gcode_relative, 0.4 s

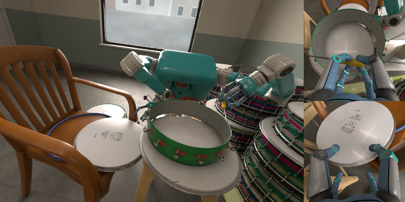R 446 -228 469, 58 -49 -66, -76 -1 -65, 92, tips 0 -53 123, 52 0 123, 0 53 123, -53 0 123. L 567 128 728, 0 -64 -77, -72 -54 44, 18, tips 0 15 122, 15 0 122, 0 -16 122, -16 0 122. Camera 1123 -128 959, -88 -7 -46, -14 98 11

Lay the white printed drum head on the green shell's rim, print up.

T1 G91 G1 X6.0 Y17.6 Z-33.2 A-9.1 B0.8 C12.8 S92.6
T2 G91 G1 X0.0 Y0.0 Z0.0 A0.0 B0.0 C0.0 S3.0
T2 M100 (middle) -1.0 0.0 0.0
